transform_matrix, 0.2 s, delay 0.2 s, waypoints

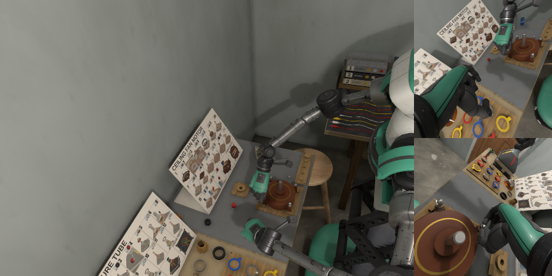R 465 73 58, -1 0 -100, 4 100 0, 1, tips 18 35 106, 18 59 107, 7 44 68, -10 40 60, -21 40 54. L 401 319 188, -11 -14 -98, -82 58 1, 31, tips 16 -15 107, 16 -78 108, 6 -44 75, -10 -40 66, -22 -39 59. Base. Camera 238 836 1235, 37 -62 -70, -91 -39 -13
right matrix: -0.999 0.042 -0.010 0.465 0.042 0.999 -0.003 0.073 0.010 -0.004 -1.000 0.058; gripper: 0.001; thumb: 0.018 0.035 0.106; index: 0.018 0.059 0.107; middle: 0.007 0.044 0.068; ring: -0.010 0.040 0.060; little: -0.021 0.040 0.054
left matrix: -0.567 -0.816 -0.110 0.401 -0.804 0.577 -0.140 0.319 0.178 0.009 -0.984 0.188; gripper: 0.031; thumb: 0.016 -0.015 0.107; index: 0.016 -0.078 0.108; middle: 0.006 -0.044 0.075; ring: -0.010 -0.040 0.066; little: -0.022 -0.039 0.059
base: 0.000 0.000 0.000

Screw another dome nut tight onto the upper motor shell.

right matrix: -0.643 0.766 -0.011 0.463 0.766 0.643 -0.003 0.072 0.004 -0.010 -1.000 0.058; gripper: 0.000; thumb: 0.019 0.046 0.100; index: 0.020 0.049 0.102; middle: 0.007 0.045 0.063; ring: -0.011 0.042 0.056; little: -0.021 0.041 0.052
left matrix: -0.567 -0.816 -0.110 0.400 -0.804 0.577 -0.140 0.320 0.177 0.009 -0.984 0.188; gripper: 0.030; thumb: 0.016 -0.014 0.107; index: 0.016 -0.079 0.108; ring: -0.010 -0.041 0.066; little: -0.021 -0.039 0.060
base: 0.000 0.000 -0.001
